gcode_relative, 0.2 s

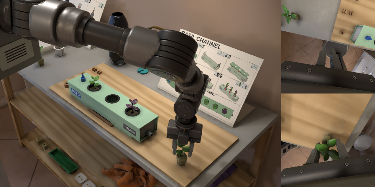R 313 -607 873, 0 0 -100, 38 -93 0, 42. L 420 179 1054, 0 0 -100, -17 -99 0, 13. Base. Camera -425 -947 1682, 67 47 -57, 58 -82 0

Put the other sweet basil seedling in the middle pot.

T1 G91 G1 X-0.1 Y-0.2 Z29.1 A0.0 B0.0 C0.0 S41.5
